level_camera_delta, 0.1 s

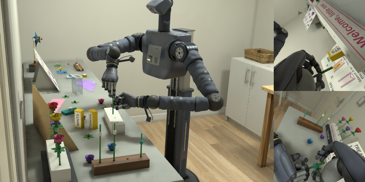R -110 517 1639, 0 100 0, -9 0 -100, 31, tips 15 23 124, 24 68 125, 6 70 125, -10 40 67, -21 39 60. L -118 588 1638, -90 14 -40, 41 4 -91, 0, tips 17 -37 106, 19 -52 108, 7 -45 64, -11 -42 57, -22 -41 52. Base. Camera 732, 1 29 96, 100 -2 0

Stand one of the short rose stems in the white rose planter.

R500507500500500500494t500503500i500496500m500496500r499500499l500500500 L500500500t500497498i500503498m500500500r500500500l501501501 B500500500
